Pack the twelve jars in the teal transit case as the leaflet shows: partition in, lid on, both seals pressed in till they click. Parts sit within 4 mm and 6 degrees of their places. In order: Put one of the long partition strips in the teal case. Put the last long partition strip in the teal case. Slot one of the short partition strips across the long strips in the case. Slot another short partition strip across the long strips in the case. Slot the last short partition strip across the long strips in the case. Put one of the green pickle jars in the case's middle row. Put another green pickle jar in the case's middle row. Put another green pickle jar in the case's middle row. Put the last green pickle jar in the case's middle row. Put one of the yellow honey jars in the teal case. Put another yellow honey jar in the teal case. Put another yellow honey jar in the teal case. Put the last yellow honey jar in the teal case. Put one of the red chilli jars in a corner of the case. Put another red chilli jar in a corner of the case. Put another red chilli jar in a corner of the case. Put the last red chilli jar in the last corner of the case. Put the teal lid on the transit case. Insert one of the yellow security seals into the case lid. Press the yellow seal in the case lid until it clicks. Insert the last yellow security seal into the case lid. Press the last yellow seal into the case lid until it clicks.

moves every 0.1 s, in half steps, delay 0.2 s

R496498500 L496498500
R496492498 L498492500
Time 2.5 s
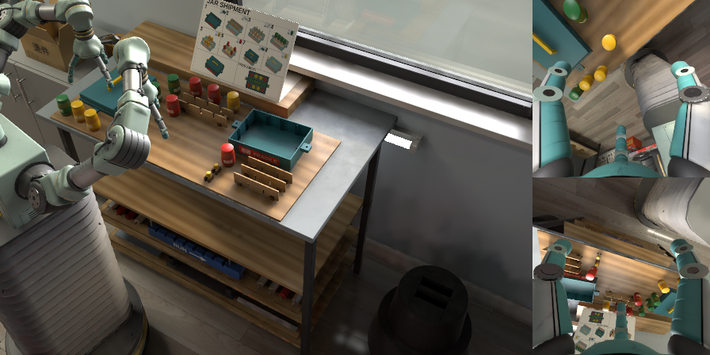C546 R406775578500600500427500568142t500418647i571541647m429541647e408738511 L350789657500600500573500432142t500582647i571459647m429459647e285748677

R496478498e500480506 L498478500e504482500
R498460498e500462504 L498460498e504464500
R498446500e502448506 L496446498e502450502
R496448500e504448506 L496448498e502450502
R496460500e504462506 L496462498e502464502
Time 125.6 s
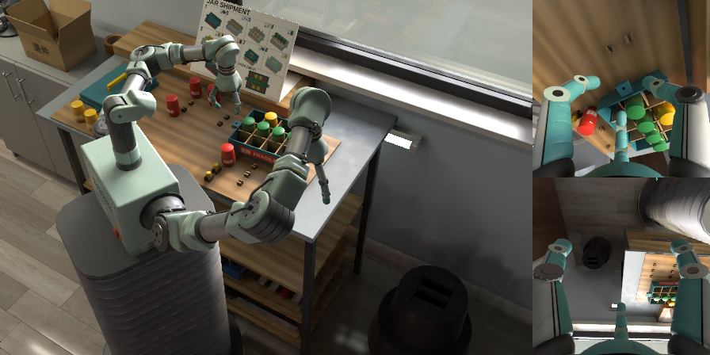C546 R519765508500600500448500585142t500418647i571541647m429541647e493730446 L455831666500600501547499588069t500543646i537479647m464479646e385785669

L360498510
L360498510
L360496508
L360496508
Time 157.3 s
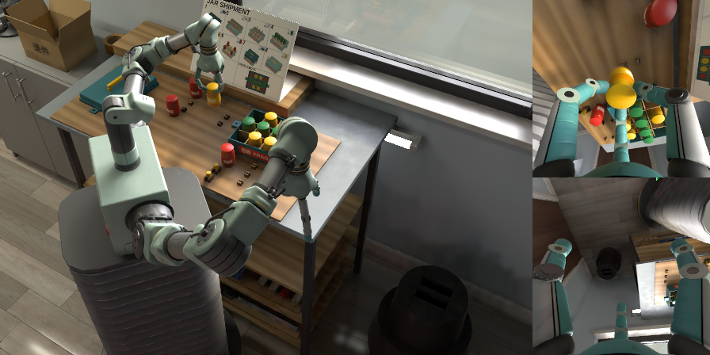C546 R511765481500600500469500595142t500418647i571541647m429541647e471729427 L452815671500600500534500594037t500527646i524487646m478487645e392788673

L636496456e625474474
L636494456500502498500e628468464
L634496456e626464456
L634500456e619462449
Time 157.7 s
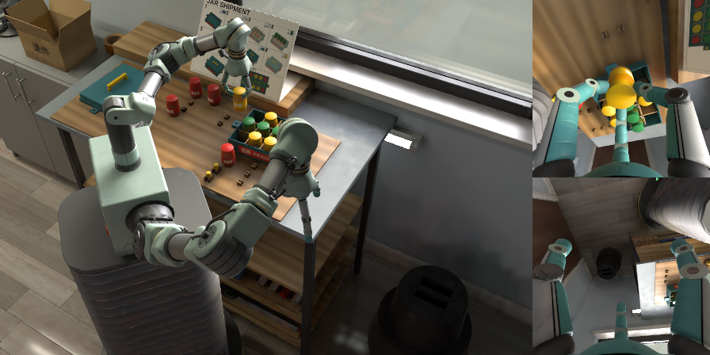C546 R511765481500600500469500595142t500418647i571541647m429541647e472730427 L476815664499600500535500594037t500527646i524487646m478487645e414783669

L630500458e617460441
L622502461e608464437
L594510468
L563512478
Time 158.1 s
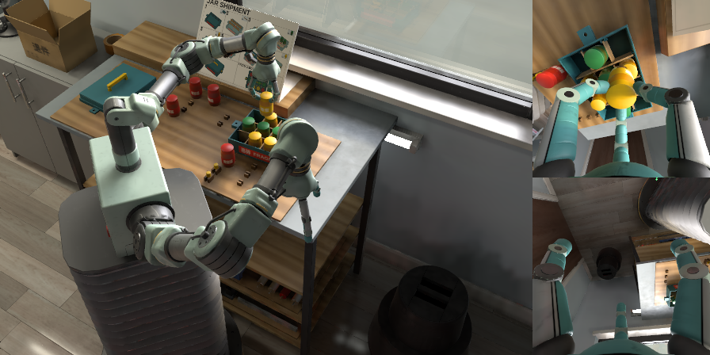C546 R511765481500600500469500595142t500418647i571541647m429541647e471730427 L499816657499600500535500594037t500527646i524487646m478487645e434776660

L531512488
hold
hold
hold
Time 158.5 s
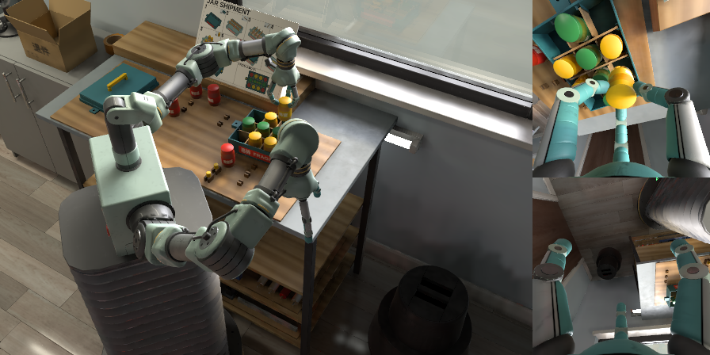C546 R511765481500600500469500595142t500418647i571541647m429541647e471730426 L511818653500600500535500594037t500527646i524487646m478487645e442776655

hold
Lm520513489
hold
L498500500
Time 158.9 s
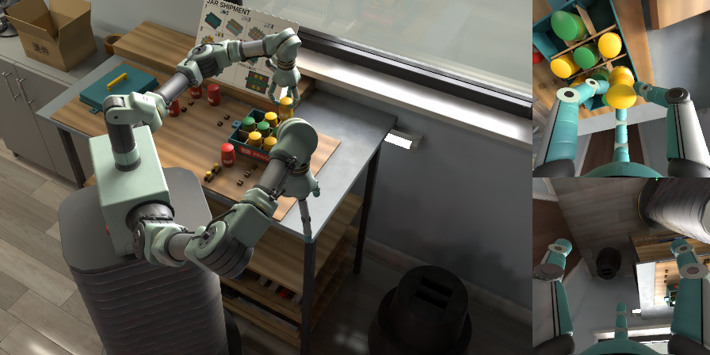C546 R511765481500600500469500595142t500418647i571541647m429541647e471730426 L510818653500600500535500594037t500527646i524487646m478487645e442776655

L496510500
L496528502
L496548500
L498562500
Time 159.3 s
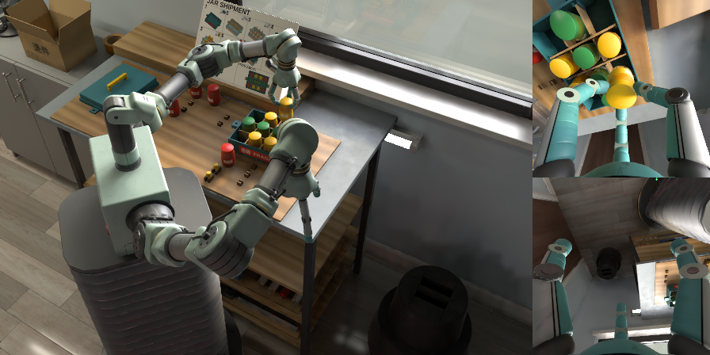C546 R511765481500600500469500595142t500418647i571541647m429541647e471730427 L510820653500600500535500593037t500527646i524487645m478487645e441777655

L498572500
L498570500
L496560498
L496546498
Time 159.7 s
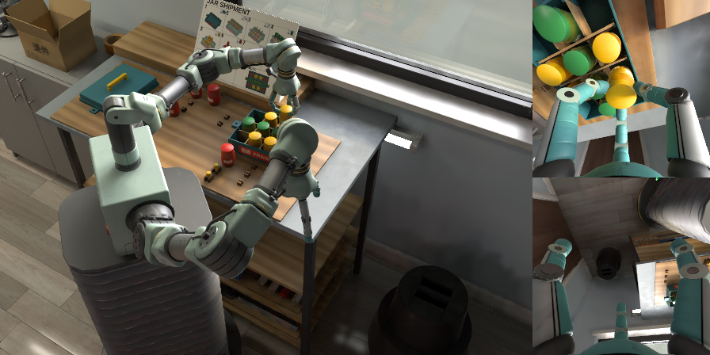C546 R511765481500600500469500595142t500418647i571541647m429541647e472730426 L511831654500600500535500594037t500527646i524487645m478487645e441785656

L498534498
L498524498
hold
hold
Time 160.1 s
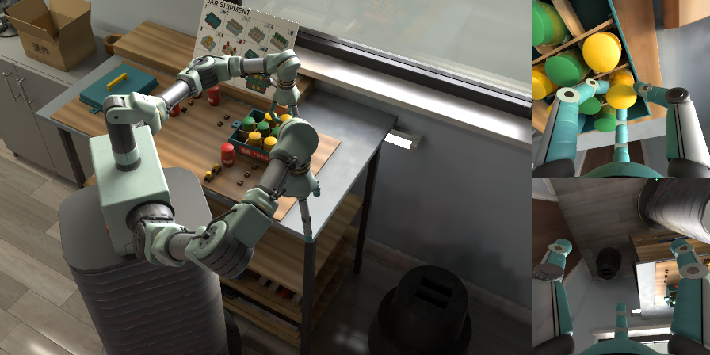C546 R511765481500600500469500595142t500418647i571541647m429541647e471730427 L510840654500600500535500594037t500527646i524487645m478487645e440790657

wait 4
L496496500
hold
hold
hold
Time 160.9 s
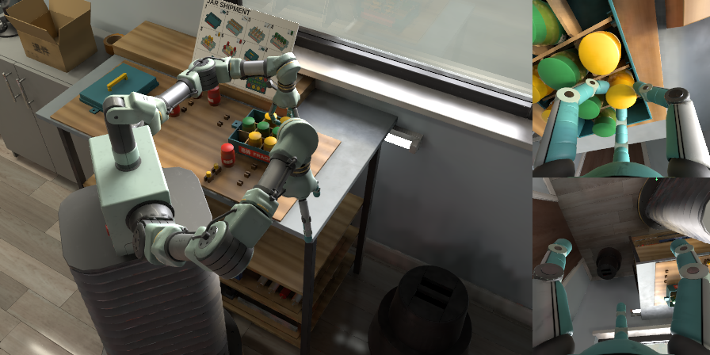C546 R511765481500600500469500595142t500418647i571541647m429541647e471730427 L510841654500600500535500594037t500527646i524487645m478487645e440790657

Lt500484493i480513490m517511492
Lt500494498i492505497m507504498
Lt500501500i501500500m499500500
L496492498t500502500i502499500m499499500
L496482498t500503500i502499500m498499500
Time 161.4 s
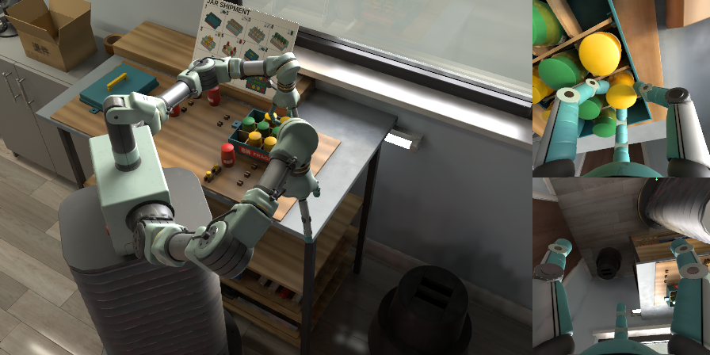C546 R511765481500600500469500595142t500418647i571541647m429541647e471730427 L510841654500600500535500594039t500528646i525487646m477487645e440790657

L492468500t500503500i503498500m497498500
L472458508t500511500i509494500m489494500
L445452517t500511501i510494501m489493501
L412458531500504500500m491495501
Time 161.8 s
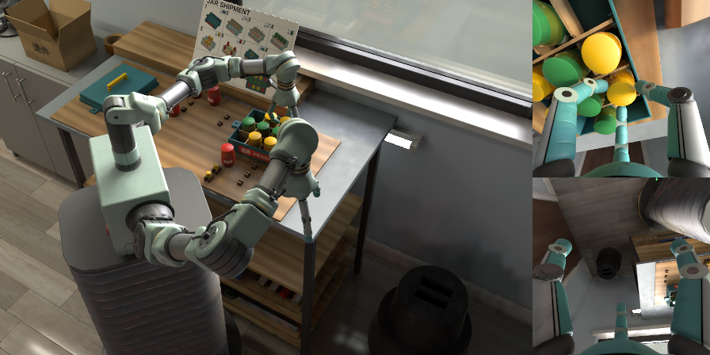C546 R511765481500600500469500595142t500418647i571541647m429541647e471730427 L509837654500600500536500593051t500535646i530484646m472484645e439788658

L386468541500506500500
L373482546500508500500m498499500
L367490546500508500500t500501500i501499500m499499500
L367496546498510500500
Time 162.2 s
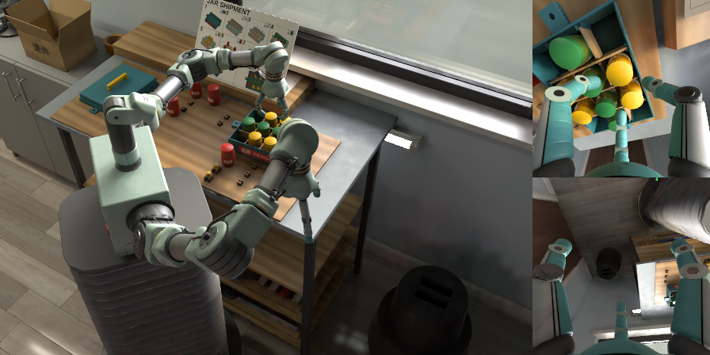C546 R511765481500600500469500595142t500418647i571541647m429541647e471730426 L495831659500600501537499593068t500542647i537479647m464479646e423785666

L369496546498510502500
L368498544498510502500
L368498544500510502500
L366498544500510500500
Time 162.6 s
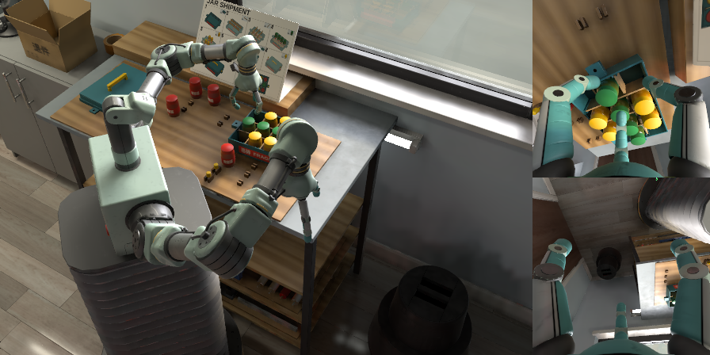C546 R511765481500600500469500595142t500418647i571541647m429541647e472730427 L470831668500600500543500590069t500543647i537479647m463479646e400785672

L366496544500510500500
L366496544500508500500
L369496546500508502500
L369498546500508502500
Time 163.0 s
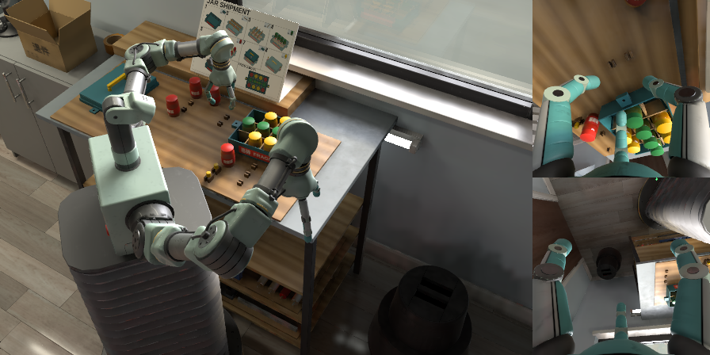C546 R510765481500600500469500595142t500418647i571541647m429541647e472730427 L447831676501600500548499587069t500543647i537479647m463479646e377786672

L368498544500510502500
L368500544500510500500
L370504544500510500500e400504462
L376510542e410506461
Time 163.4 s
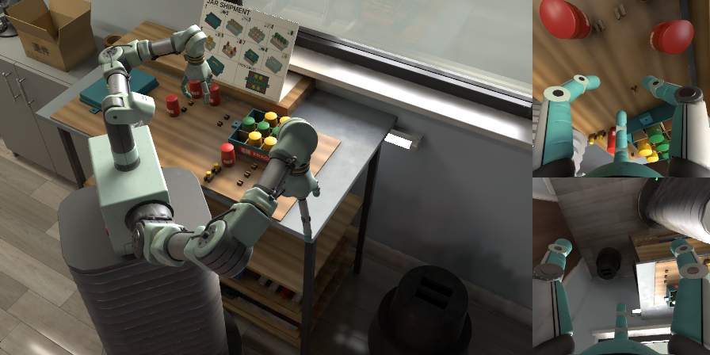C546 R511765481500600500469500595142t500418647i571541647m429541647e472730427 L424831684500600500553500585069t500543647i537479647m463479646e357786667

L390518537500504502500e424508463
L421522525
L455526513
L482518503
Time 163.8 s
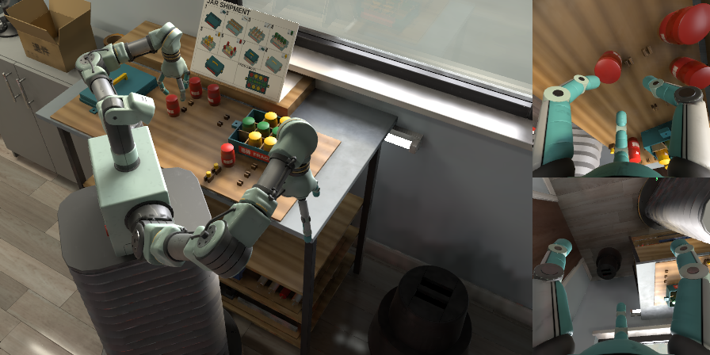C546 R510765481500600500469500595142t500418647i571541647m429541647e472730427 L405834691500600500556500583069t500543647i537479647m463479646e343787660

hold
hold
hold
hold
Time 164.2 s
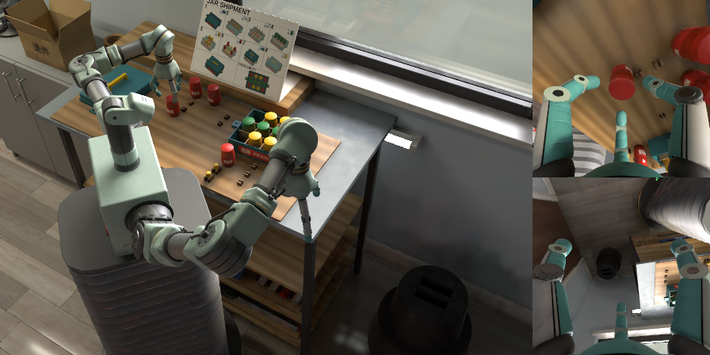C546 R511765481500600500469500595142t500418647i571541647m429541647e472730427 L403837692500600500556500583069t500543647i537479647m463479646e341787660

L498516498t500491500i492504500m507504500
L500532498t500488500i489506500m510506500
L500534498t500487499i489506499m510506500
L500520498t500494499i495503499m509505500
Lt500495500i495503500m504502500
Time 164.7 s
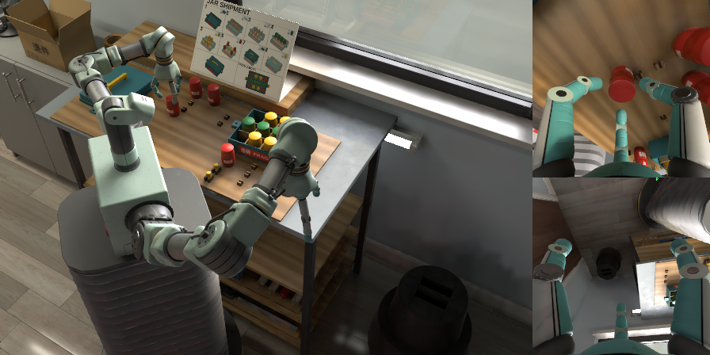C546 R510765481500600500469500595142t500418647i571541647m429541647e472730427 L403841692500600500556501583048t500531647i528484647m472484646e341788659

Lm504502500
Lt500501500i500501500m501501500
L498494498t500491496i489506495m513508495
L500486498t500485493i482510491m520511490
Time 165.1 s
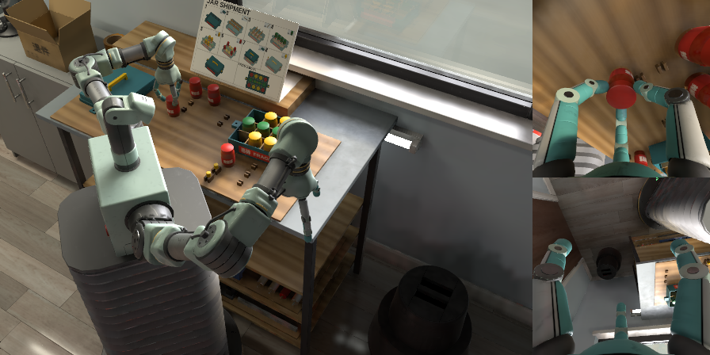C546 R511765481500600500469500595142t500418647i571541647m429541647e472730427 L403842692500600500556500583042t500529647i525486647m475486647e341788659

L504474496t500484494i482510491m520511490
L523460479502502500500t500484494i481511491m521512490
L548454459502506500500t500482493i478512489m523514488
L576452437500516500500
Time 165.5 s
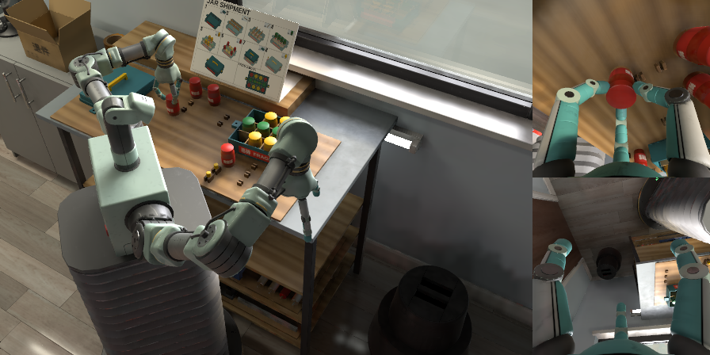C546 R510765481500600500469500595142t500418647i571541647m429541647e472730427 L404839691500600500556500583038t500527646i524487646m477486646e341787660

L596454424500526500500t500483493m522513488
L607458415498532500500m521513489
L609462413500534500500t500484493i479511490
L611466411500536500500
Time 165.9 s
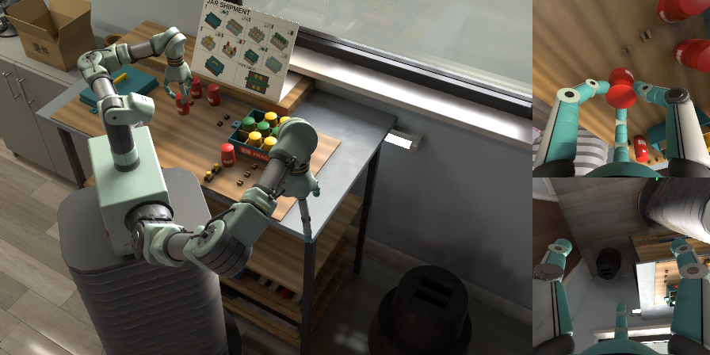C546 R511765481500600500469500595142t500418647i571541647m429541647e472730427 L419832680500600501566500575038t500527646i524487646m477486646e352786665

L609466411500536498500
L609466411498536498500
Re502500502 L609466411498536498500e631490520
L611466411500536500500
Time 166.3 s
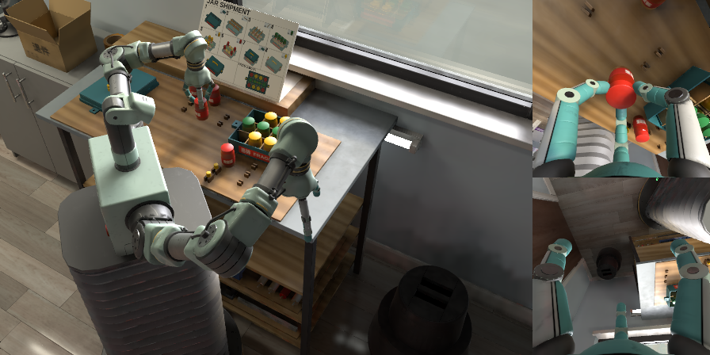C546 R511765481500600500469500595142t500418647i571541647m429541647e472730427 L438826665500600500580500560038t500527646i524487646m477487646e371786671

L611466411500536500500
L607466415500534500500
L597470420500532500500
L576474437500526498500
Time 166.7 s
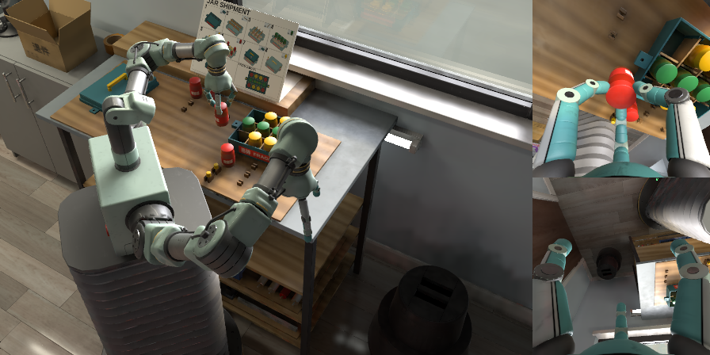C546 R511765481500600500469500595142t500418647i571541647m429541647e472730427 L460821649500600500592500539038t500527646i524487646m477487646e394783672

L553482455500518498500
L527488476
L509492489500504500500
hold
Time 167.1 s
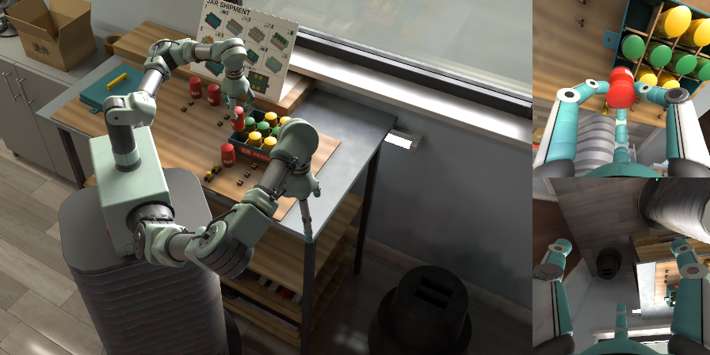C546 R511765481500600500469500595142t500418647i571541647m429541647e471730427 L469818641500600500596500529038t500527646i524487646m477487646e408781670

hold
hold
L500508498
L500522498
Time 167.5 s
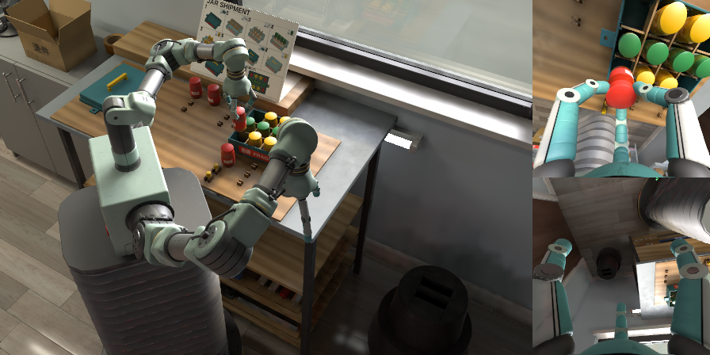C546 R511765481500600500469500595142t500418647i571541647m429541647e471730427 L469818641500600500596500529038t500527646i524487646m477487646e409780670

L498542498
L498558498
L498568498
L498572498
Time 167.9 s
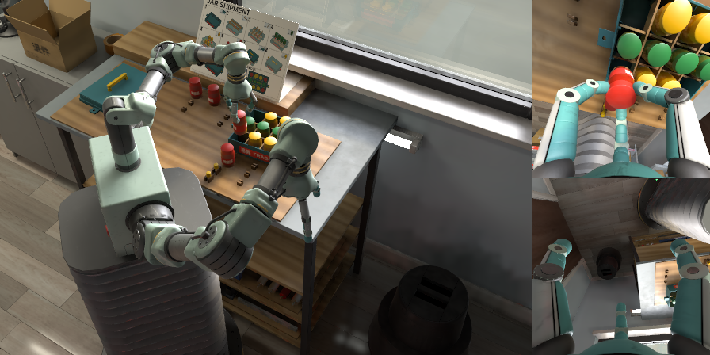C546 R511765481500600500469500595142t500418647i571541647m429541647e471730427 L470824641500600500596500529038t500527646i524487646m477487646e408784671

L498564498
L498554498
L498538500500500498500
L496528500
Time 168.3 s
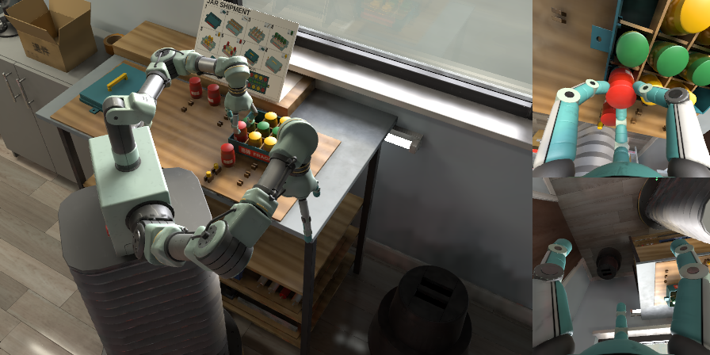C546 R511765481500600500469500595142t500418647i571541647m429541647e471730427 L470836641500600500596500529038t500527646i524487646m477487646e407790671

L498514500
L498506498
hold
hold
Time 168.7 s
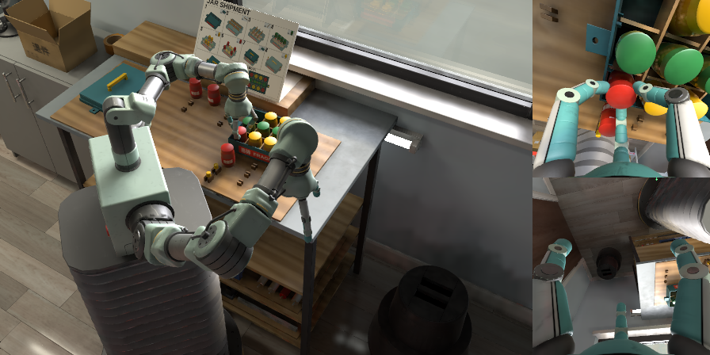C546 R511765481500600500469500595142t500418647i571541647m429541647e471730427 L470841641500600500596500529038t500527646i524487646m477487646e406792671

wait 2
Lt500492497i489506496m511507496
L498496498t500499500i499500500m501500500
Lt500501500i501499500m499499500
L498494498t500502500i502499500m498499500
L498486498t500503500i503498500m497499500
L496472496500502500500t500508500i507496500m492496500
L491456485500508500500t500512500i510494500m489494500
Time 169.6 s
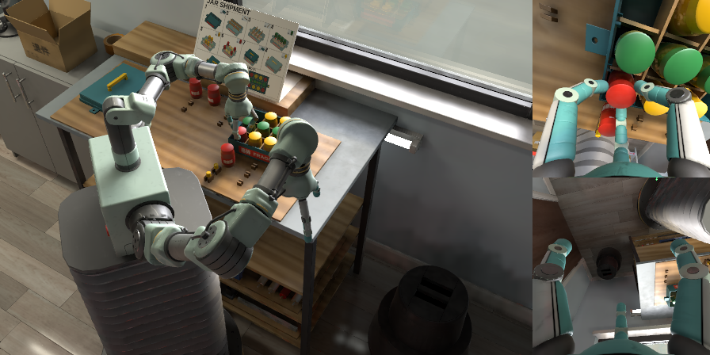C546 R511765481500600500469500595142t500418647i571541647m429541647e471730427 L470840641500600500596500529044t500530646i526485646m474485646e406792671

L482446469500516500500
L466454440500532500500t500506500i505497500
L453470417500546500500m497498500
L446496407500550500500
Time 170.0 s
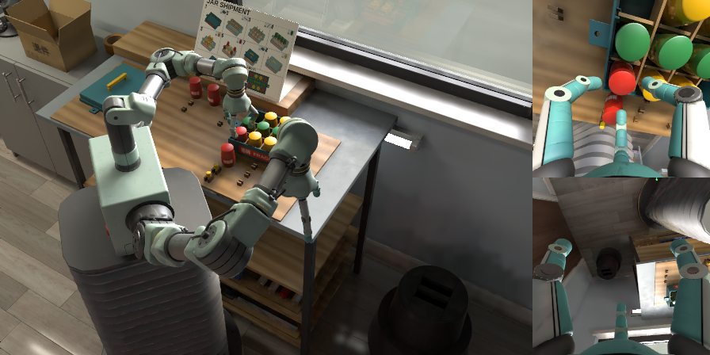C546 R511765481500600500469500595142t500418647i571541647m429541647e471730427 L467832637501600500598499521067t500542646i536480646m464479646e407788671

L451514417500544500500
L467528444498528500500
L482530469
L493520488
